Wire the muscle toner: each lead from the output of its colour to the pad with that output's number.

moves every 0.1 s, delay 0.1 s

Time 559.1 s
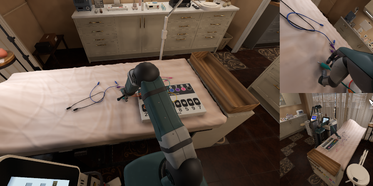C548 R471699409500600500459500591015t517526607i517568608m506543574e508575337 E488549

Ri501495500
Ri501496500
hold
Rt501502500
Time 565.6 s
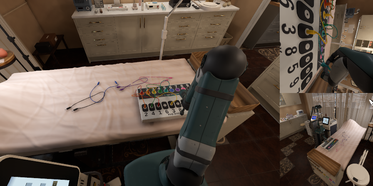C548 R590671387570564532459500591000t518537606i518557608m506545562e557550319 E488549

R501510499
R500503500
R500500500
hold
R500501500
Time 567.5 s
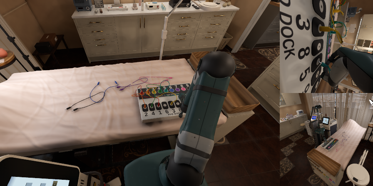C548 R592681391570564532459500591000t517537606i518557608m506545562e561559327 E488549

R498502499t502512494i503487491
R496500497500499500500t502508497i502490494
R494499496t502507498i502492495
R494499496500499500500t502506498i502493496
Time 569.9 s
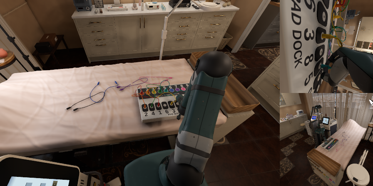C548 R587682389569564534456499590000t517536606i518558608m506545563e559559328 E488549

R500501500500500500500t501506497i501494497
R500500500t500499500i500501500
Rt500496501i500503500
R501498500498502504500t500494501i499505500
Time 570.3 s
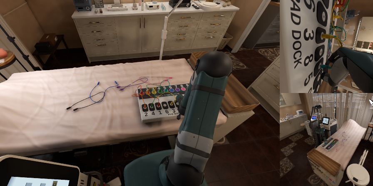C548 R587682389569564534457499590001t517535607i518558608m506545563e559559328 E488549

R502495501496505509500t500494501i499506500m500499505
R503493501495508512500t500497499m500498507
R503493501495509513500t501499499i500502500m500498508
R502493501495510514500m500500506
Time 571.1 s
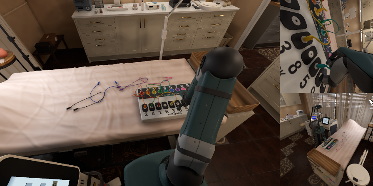C548 R588679388548587511480499598009t518530606i518564608m506543574e558552320 E488549

R501498500498513513500
R501499500499513512500
R501499500500513511500
R500499500500513511500
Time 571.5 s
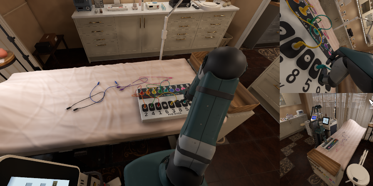C548 R588678388532595501499499600009t518530606i518564608m506543574e559551319 E488549

R500499500500514511500
R501499500501514511500
R501499500502514510500
R500499499503514510500
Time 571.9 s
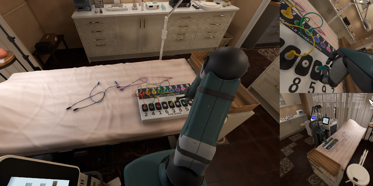C548 R587678388513599497522500597009t518530606i518564608m506543574e559550318 E488549

R500500499503513509500
R500500500502511508500
R501500500502509506500
R501500500502505503500
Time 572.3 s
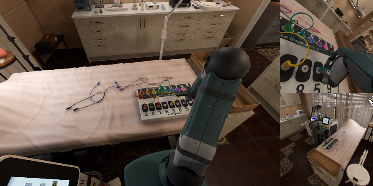C548 R587678388502600499537500593009t518530606i518564608m506543574e560550318 E488549

R500500500501502501500
hold
hold
R500500499t500505500i500495500
R501500498499500500500
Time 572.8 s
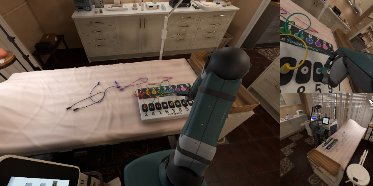C548 R587678388500600500541499591008t518530606i518564608m506543574e560550318 E488549

Ri501495500
Ri501495500
Rt500501500i501495500
R500501500t500502500i500495500
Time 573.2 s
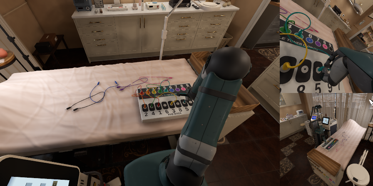C548 R587678387500600500541500591001t517534607i519558608m506543574e560550317 E488549

R499503500t500503500i500495500
R499504501t500503500i500495499
R499504501t500503500i500499500
R499504500t500499499i500499499
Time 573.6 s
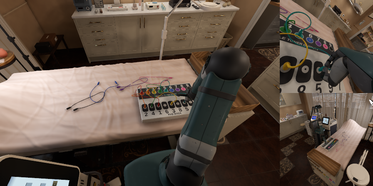C548 R587679388500600500540500591000t517537607i519554609m507543574e560551318 E488549

R499506500t501508495i502491494m500500498
R499507500t503516490i504482488m500500497
R500507499t504522486i506478483m500500497
R499509498i505478483m500500497
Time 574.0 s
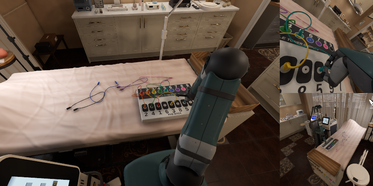C548 R587679388500600500540500591000t517536605i519554608m507544572e560551319 E488549

R499511498m500500497
R499511498m500500497
R499511498m500500497
R499511498
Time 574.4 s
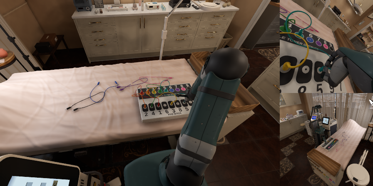C548 R587680388500600501541499591000t517537605i519554608m507544569e561552320 E488549

Rm500500497
hold
Rm500500497
hold
Rm500500497
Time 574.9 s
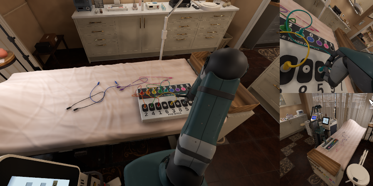C548 R587681388500600501540499591000t517537605i519554608m507544565e561552320 E488549

Rm500501498
R500504499t502515493i503485489m500500501
R500501500t501501500i500502497m500500506
R500501500500500500500t499487501i498516499m500498508
Rt499484501i497519499m500500507
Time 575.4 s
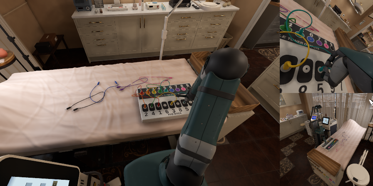C548 R587681388500600500540500591000t518537605i519555607m507544567e561552319 E488549

R500500500t499486500i498517501m499501505
Rt500493500i499507500m499501506
R500498500t500498500m499500506
R500496500i500499501m500500505
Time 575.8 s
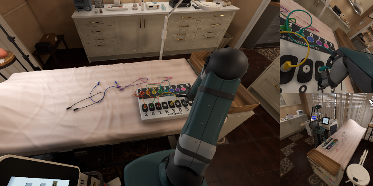C548 R587681388500600500540500591022t517521606i517573607m506544574e561552319 E488549

R500491500
R499486501
R496481502500501501500m500500499
R491478504501502503500m500500498
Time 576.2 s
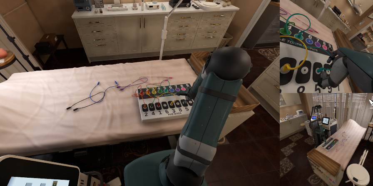C548 R586676388500600500541500591022t517521606i517572608m506544578e560550317 E488549

R482474508502502504500m500500497
R473472512502502505500
R463480516502500506500
R455491520502498506500
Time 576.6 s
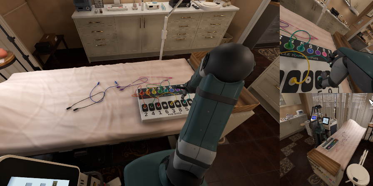C548 R577665392493600503543500590022t517521606i517572608m506544575e554544311 E488549

R451498523503496505500
R450500523503496505500
R450500522502496505500
R449501522502496505500
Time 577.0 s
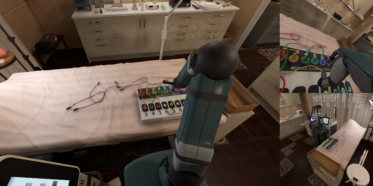C548 R557663401485599506538500592022t517521606i517572608m506544575e548545313 E488549

R449501522502496505500
R449500523502497506500
R450500522502497506500
R450500522502497505500
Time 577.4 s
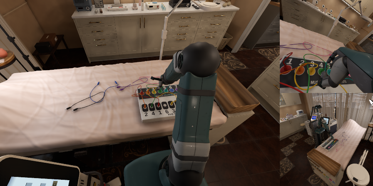C548 R536664411477597507533500594022t517521606i517572608m506544575e541548319 E488549

R449501522502497505500
R450501521502497505500
R450500521502497505500
R450500522502498506500
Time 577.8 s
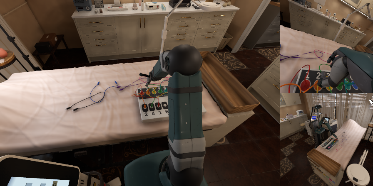C548 R514664420470595508528500596022t517521606i517572608m506544575e533552324 E488549

R451500522502498506500
R451500521502498505500
R450500521502498505500
R451500521502498506500
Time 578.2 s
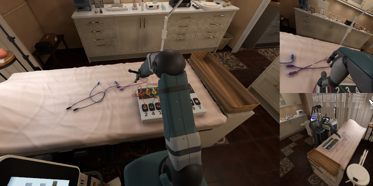C548 R490664431461592509524500597022t517521606i517572608m506544575e523561331 E488549

R451501521502499506500
R452501521502499506500
R451500522502498505500
R451501522502498505500
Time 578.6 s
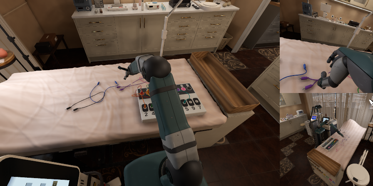C548 R469664441454588510522500598022t517521606i517572608m506544575e514571337 E488549

R454509520501499506500
R459519518501500506500
R469533514502500505500
R479544510502500504500
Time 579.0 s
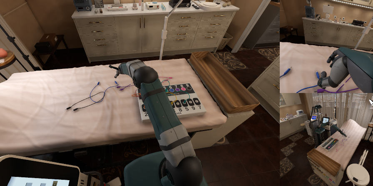C548 R452669448448585511521501598022t517521606i517572608m506544575e508583341 E488549

R487546507
R491542505501501502500
R494534503501501502500
R495524502
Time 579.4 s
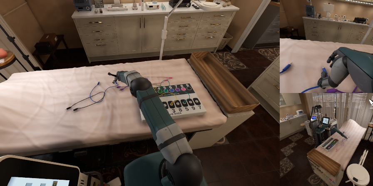C548 R446688450445583512521501598022t517521606i517572608m506544575e504601345 E488549

R498513501
hold
hold
hold
R500505506500501501500
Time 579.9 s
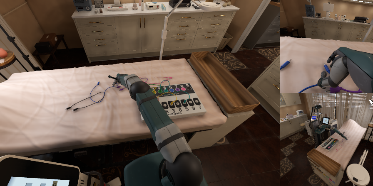C548 R445693451444582512521500598022t517521606i517572608m506544575e503608346 E488549

R500511512
R500514512
R501513508
R501511504
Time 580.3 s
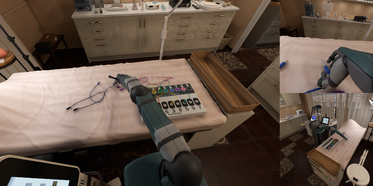C548 R445697454444582513523500597022t517521606i517572608m506544575e503617346 E488549

R501509502
R501505501
R501502500
R500501499500500500500
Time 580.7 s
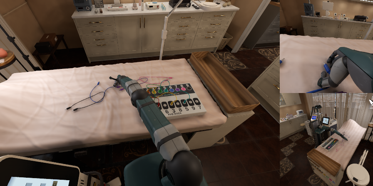C548 R445700456444582513523500597022t517521606i517572608m506544575e504623347 E488549

R500501500i500501500
hold
hold
Rt500505500i500495500
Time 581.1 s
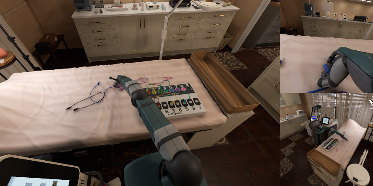C548 R445700456444582513523500597022t517521606i517572608m506544575e504623347 E488549

R500501500
R500502500
Ri501495500
Rt500502500
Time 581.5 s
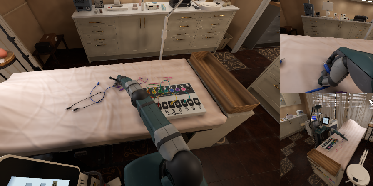C548 R445700456444582513523500597016t517525606i517568607m506544575e504624347 E488549

Ri501495500
Rt500503500i500495500
Rt500504500i500495500
Ri500495500
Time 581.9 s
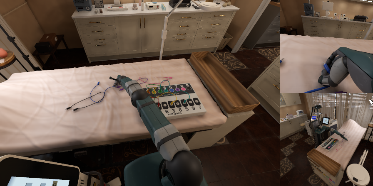C548 R445700456444582513523500597011t518527606i518563607m506544575e504624347 E488549

Rt500504500i501495500
Rt499501499i500498499m500500499
Rt500504498i501496497m500500497
Rt500506497i501495496
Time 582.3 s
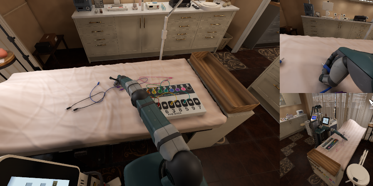C548 R445700456444582513523500597006t518530606i518559607m506544574e504624347 E488549

Rm500500497
Rt500505499i501494499m500500497
R500500500t500503500i501495499m500500497
Rt500504499i501494498m500500497
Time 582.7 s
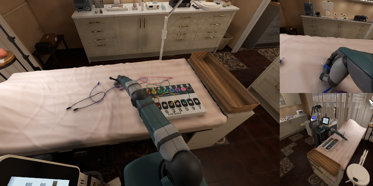C548 R445701456444582513523500597003t518533605i519558607m506544571e504624347 E488549

Rt500504498i501493496m500500497
Rt500505498m500500497
Rm500500497
Rt500506498i501491496m500500497
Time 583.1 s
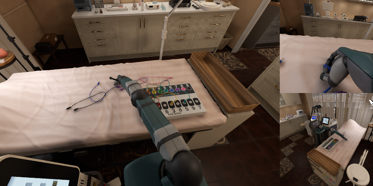C548 R445700456444582513523500597001t518534605i519558607m506544567e504624347 E488549

Rt501506498m500500497
hold
hold
hold
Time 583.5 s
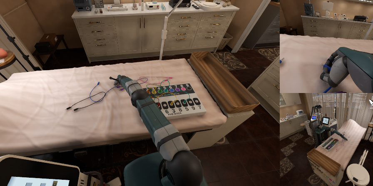C548 R445700456444582513523500597001t518534605i518557608m506544563e504624347 E488549

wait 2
Rt500503499i501495498
Rt500499500i500499500
Rt500498500i500502500
Rt500495501i499504499
Ri499504500
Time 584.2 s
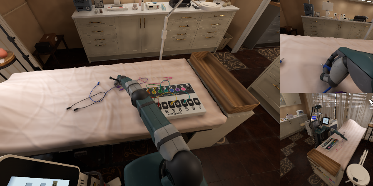C548 R445700456444582513523500597003t518533606i518557608m506544563e504623347 E488549

Rt500498500
Ri500502501
Rt500499499
R502501499i500502501
